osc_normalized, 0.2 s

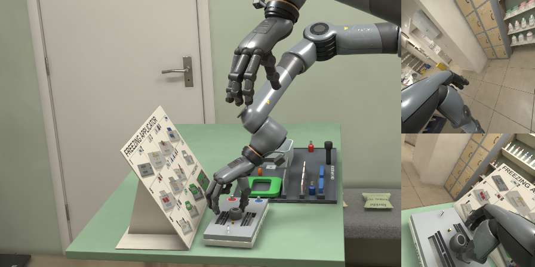R 662 -30 63, 14 4 -99, 96 25 14, 52, tips 16 10 124, 26 79 125, 6 79 125, -13 40 66. L 601 336 463, 0 0 -100, -71 -70 0, 96, tips 17 13 122, 29 -106 123, 6 -107 125, -18 -107 121. Camera 682 1517 748, 2 -96 -29, -100 0 -7

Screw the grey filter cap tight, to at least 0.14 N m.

[-0.015, 0.031, -0.001, 0.000, 0.000, 0.000, 0.23, 0.001, 0.011, 0.000, 0.000, 0.000, 0.000, 0.000, 0.000, 0.000, 0.000, 0.000, 0.000, 0.000, 0.000, 0.000, 0.000, 0.000, 0.000, -1.00, 0.000, 0.000, 0.000, 0.000, 0.000, 0.000, 0.000, 0.000, 0.000, 0.000, 0.000, 0.000]
